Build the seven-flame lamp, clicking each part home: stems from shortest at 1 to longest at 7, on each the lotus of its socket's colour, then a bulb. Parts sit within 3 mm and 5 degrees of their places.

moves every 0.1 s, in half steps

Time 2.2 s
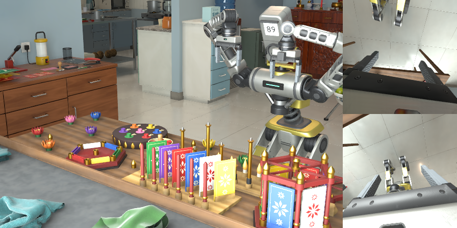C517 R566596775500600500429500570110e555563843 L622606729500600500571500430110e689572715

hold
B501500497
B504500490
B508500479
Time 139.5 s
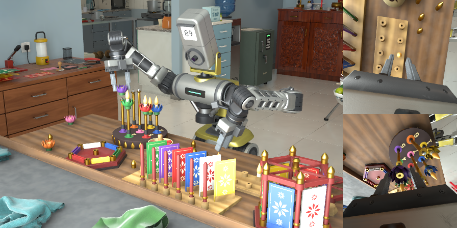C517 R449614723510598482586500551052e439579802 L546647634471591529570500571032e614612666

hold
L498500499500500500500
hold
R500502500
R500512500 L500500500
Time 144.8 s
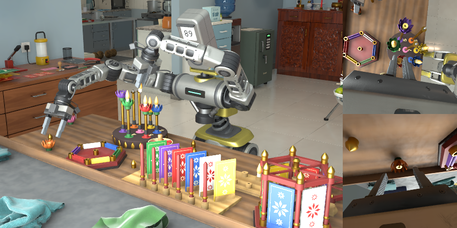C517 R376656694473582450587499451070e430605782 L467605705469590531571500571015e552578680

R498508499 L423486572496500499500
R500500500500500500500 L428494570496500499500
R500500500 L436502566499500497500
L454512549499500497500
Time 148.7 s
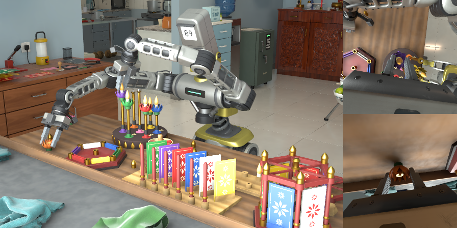C517 R374664690472582450587500450051e431611775 L447612724471591529570500571025e532579695

R500486500500500500490 L506466496
R502472501 L513436488
R512456509500498500500 L528444476498498499500
R525446520 L543472464499496497500
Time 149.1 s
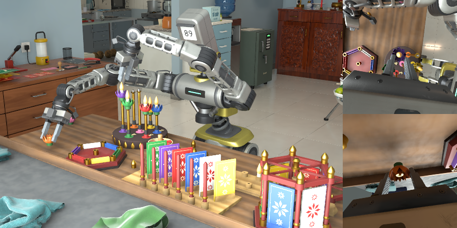C517 R375657691472582450587500451051e431608777 L451602721471592528570500572025e534577697

R541434534502496501500 L562494446499494497500
R556428546 L576506432499494497507
R564428553501500498500e496452586 L582514427498492499500e588494438
R567430556501504498500e500462583 L583518428497492497500e590498445
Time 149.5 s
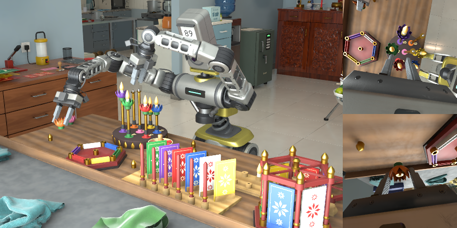C517 R387642701472582450588500452051e430596792 L468604706470592525566500575032e549575684

R567432556498508499500 L583522428497492497500e587506453
R569434555498510499500e510470572 L583524428497492497500e586514457
R571438558500512500500e512476566 L583524428498490495500e582518462
R571438558500514500500e519472560 L582524427498490495500e580520467
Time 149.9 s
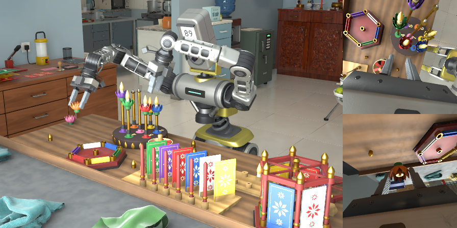C517 R402628713468581451584500445051e432589809 L485609691471593521560500580032e568578675

R575440557498516499500 L582526427498490495500e580524474
R578442556500514500500 L582526427498490495500e578528479
R578444554500512500500e518484543 L581526429498490495500e576530483
R581448553500508500500e512494538 L582526427497490497500e573532486
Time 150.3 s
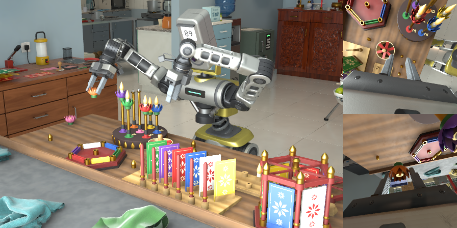C517 R419615724463580453578500437051e437584820 L503614675472594518554500584032e585583669

R585452552e513494535 L582528427498488495500e570536489
R591456548501498498500e509498527 L583530430498488495500e567538492
R597462544503492499500e506498519 L581530429498490495500e563538497
R601472539503488497500e503500510 L581530429498490495500e558538500
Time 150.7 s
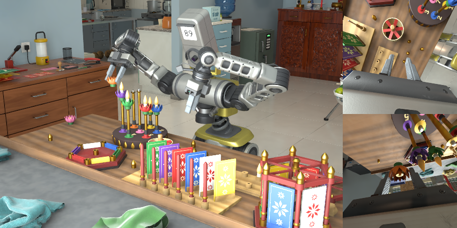C517 R439606735464580453580501440051e439583826 L521621659474595514547500588032e600592668

R600488528503484497500e504496501 L581530429498488495500e554540503
R594502517503482497500e501496492 L581530429498488495500e550540503
R571514504503486497500e495500483 L581530429497490497500e545538506
R542522496503490497500e493502483 L581532429498490495500e540536506
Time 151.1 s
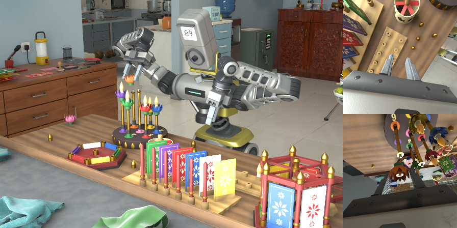C517 R456607738470582451586500448051e439583826 L539627644475596511540500592032e611600668

R519516494 L581534429498490495500e534534506
L581534429498490495500e530530506
L581534429499490496500
L578534431499490497500
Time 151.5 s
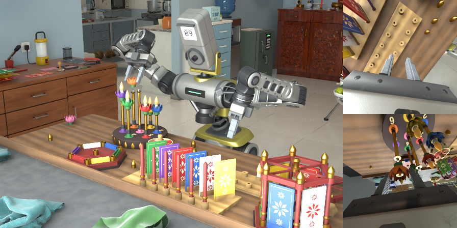C517 R458609737471582451587500450051e439583824 L556635629477597508533500595032e617607670

L578538431497492497500
L578540431498492495500
L574540436499492496500
L565538443499494497500
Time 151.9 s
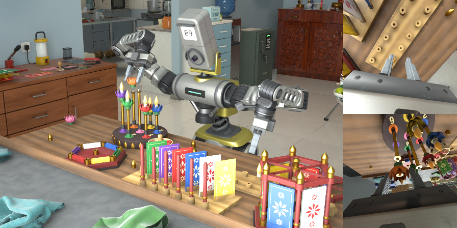C517 R458609737471582451587500450051e439583824 L572643614479598506527499596032e619612670

L547534458499496497500
L529528474499496497500
L513516488
hold
